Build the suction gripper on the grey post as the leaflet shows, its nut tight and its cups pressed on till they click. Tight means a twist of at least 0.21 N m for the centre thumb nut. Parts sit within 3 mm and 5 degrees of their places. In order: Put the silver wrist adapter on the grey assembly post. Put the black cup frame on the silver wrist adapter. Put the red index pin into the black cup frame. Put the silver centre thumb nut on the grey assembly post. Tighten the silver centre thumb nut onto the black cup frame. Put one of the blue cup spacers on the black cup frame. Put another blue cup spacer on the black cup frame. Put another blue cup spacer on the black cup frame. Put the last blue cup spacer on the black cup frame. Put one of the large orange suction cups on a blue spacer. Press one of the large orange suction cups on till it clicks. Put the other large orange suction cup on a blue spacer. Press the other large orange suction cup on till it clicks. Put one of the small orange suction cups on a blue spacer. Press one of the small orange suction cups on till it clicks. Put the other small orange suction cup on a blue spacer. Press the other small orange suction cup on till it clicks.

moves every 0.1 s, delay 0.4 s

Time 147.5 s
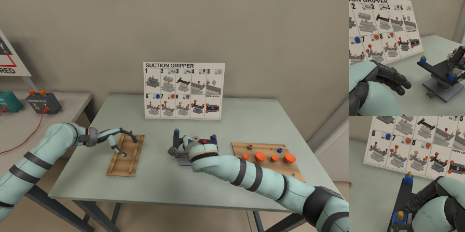C543 R502632339448584515527499596006t513526605i513553606m506537559e588606282 L460622336571565471462500407055t512494605i518427606m503427606e391606261

Rm500500502
hold
hold
R502489498m499500501e502495504
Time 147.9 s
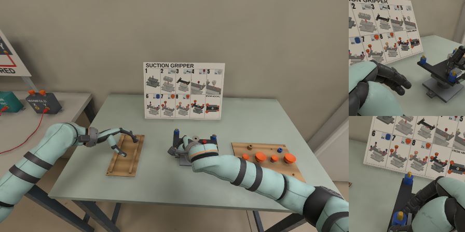C543 R502632339448584515527499596011t513523605i513557606m506537560e588606282 L460622336571565471462500407055t512494605i518427606m503427606e391606261

R505480498500501500500e505492505
R519479500500503500500t500498500i500501500e512492501
R533481502500506500500e522492495
R544490503499508499500e528492489
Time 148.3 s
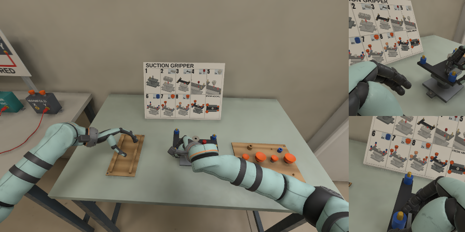C543 R502630339448584515527499596016t513519605i513560606m506537561e588605283 L460622336571565471462500407055t512494605i518427606m503427606e391606261

R550497504499509499500e530492485
R553500504499509499500e531492482
R553501505499510499500e529491482
R552501505499510498500e527489482
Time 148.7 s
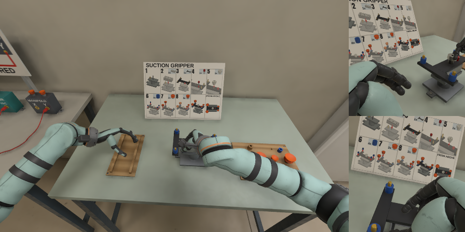C543 R512623340449584518533499594018t513518605i513560606m505537562e593603282 L460622336571565471462500407055t512494605i518427606m503427606e391606261

R551502505499510498500e525488482
R552501504499510499500
R552501504499509499500
R552502505499509498500
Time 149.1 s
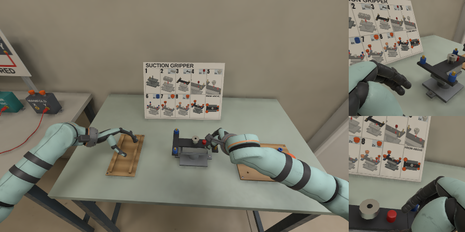C543 R538624343454586525548500588018t513517605i513561606m505537562e610598273 L460622336571565471462500407055t512494605i518427606m503427606e391606261

R552502505499510498500
R551504505499510498500e515486486
R551505505499510498500e514486487
R551507504499510499500e511489487
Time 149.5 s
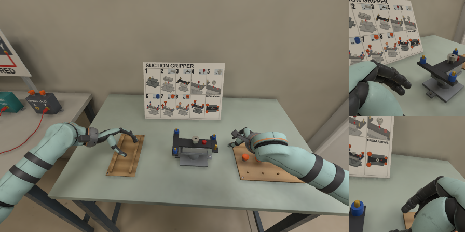C543 R558625346459587529558501581018t513517605i513561606m505537562e618593266 L460622336571565471462500407055t512494605i518427606m503427606e391606261

R550508504499510499500e508491489
R550510504499510498500
R550511505499510498500
R550513505499510498500
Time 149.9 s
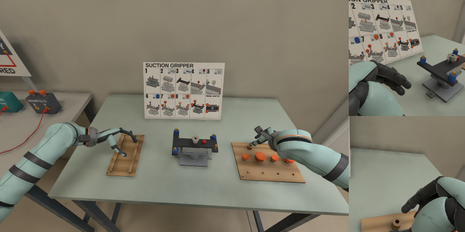C543 R584628349466588533571501571019t513517605i513561606m505537562e626586257 L460622336571565471462500407055t512494605i518427606m503427606e391606261

R548514504499510498500
R542517504499508498500
R534520505500507499500
R519520504500505499500
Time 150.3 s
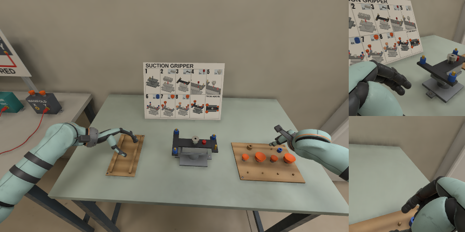C543 R604633352472589536579501561019t513517605i513561606m505537562e628584255 L460623336571565471462500407055t512494605i518427606m503427606e391606261

R504518502
R498510500
R498502499
hold
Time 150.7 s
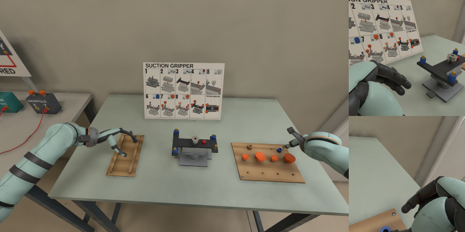C543 R621643355478590537586500551019t513517605i513561606m505537562e627587255 L460623336571565471462500407055t512494605i518427606m503427606e390606261

hold
hold
hold
R499498500
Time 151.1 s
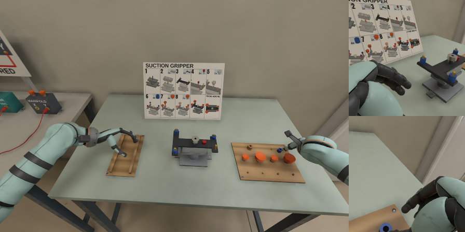C543 R621646355478590537586500550019t513517605i513561606m505537562e626589255 L460623336571565471462500407055t512494605i518427606m503427606e391606261

hold
R499498499
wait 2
R498504501e498501504
R497511502
R497514503
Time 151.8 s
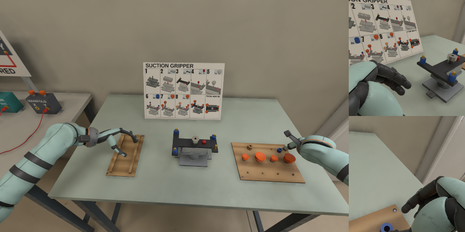C543 R621646355479590537586500550019t513517605i513561606m505537562e626589256 L460623336571565471462500407055t512494605i518427606m503427606e391606261

R497514503
R497511502
R498508501
R499504500
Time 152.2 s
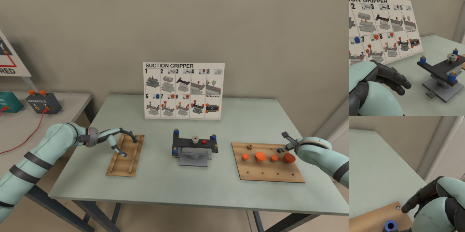C543 R620650356478590537586500550019t513517605i513561606m505537562e624591257 L460622336571565471462500407055t512494605i518427606m503427606e391606261

hold
hold
Rt500505500i500496500
Rt500507500i500494500
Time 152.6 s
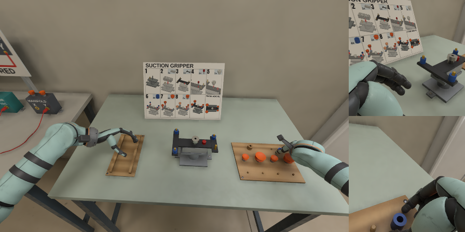C543 R619655357478590537586500550019t513517605i513561606m505537562e622594258 L460622336571565471462500407055t512494605i518427606m503427606e391606261

Ri500494500
Rt500506500i500493500
Rt500506500i500493500
Rt500505500i501493500
Rt500502499i500496499
Rt500504498i501496498m500500499
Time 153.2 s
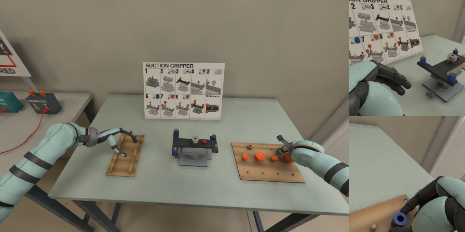C543 R619655357478590537586500550010t513523605i513555606m505537562e622594258 L460622336571565471462500407055t512494605i518427606m503427606e391606261

Rm500500498
Rt500504499
Ri500497499
hold
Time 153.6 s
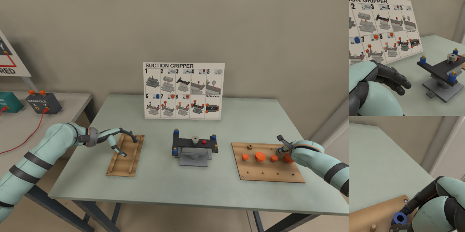C543 R619655357478590537586500550006t513525605i513552607m505537562e622594258 L460622336571565471462500407055t512494605i518427606m503427606e391606261

hold
R500490499
R498481499500499500500
R489475498500498500500
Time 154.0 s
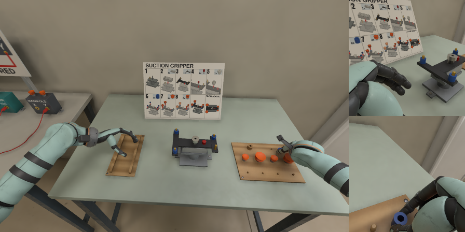C543 R619655357478590537586500550006t513525605i513552605m505537560e622594258 L460622336571565471462500407055t512494605i518427606m503427606e391606261

R480471496500496500500
R470468494500494500500e508486499
R463467493500493501500
R459469493500492501500
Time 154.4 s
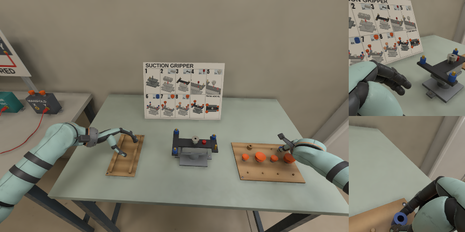C543 R618650357478590537586500551006t513525605i513551605m505537560e623591258 L460622336571565471462500407055t512494605i518427606m503427606e390606261

R457471493500492500500
R455475493500492500500
R453479492500492500500
R451483492500492501500
